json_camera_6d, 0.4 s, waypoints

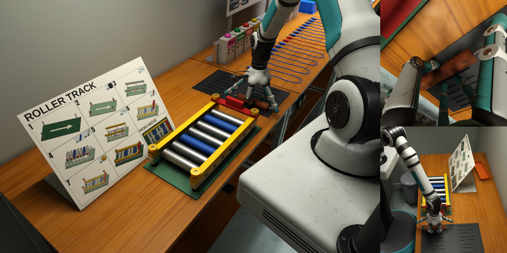R 262 -110 1150, 1 78 62, 61 -50 62, 40, tips 0 -28 147, 111 -36 131, 16 23 147, -17 23 146, -113 -36 129. Base. Camera 662, -1 -78 -63
{"arm": {"position": [0.262, -0.110, 1.150], "rotation": [-0.795, -0.372, 0.480, 0.607, -0.502, 0.616], "gripper": 0.040, "thumb": [0.000, -0.028, 0.147], "index": [0.111, -0.036, 0.131], "middle": [0.016, 0.023, 0.147], "ring": [-0.017, 0.023, 0.146], "little": [-0.113, -0.036, 0.129]}, "base": [0.000, 0.000, 0.000]}

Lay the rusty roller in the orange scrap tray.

{"arm": {"position": [0.262, -0.107, 1.153], "rotation": [-0.795, -0.372, 0.479, 0.607, -0.503, 0.616], "gripper": 0.037, "thumb": [0.000, -0.025, 0.147], "index": [0.113, -0.037, 0.129], "middle": [0.014, 0.020, 0.147], "ring": [-0.016, 0.021, 0.146], "little": [-0.113, -0.036, 0.129]}, "base": [0.000, 0.000, 0.000]}
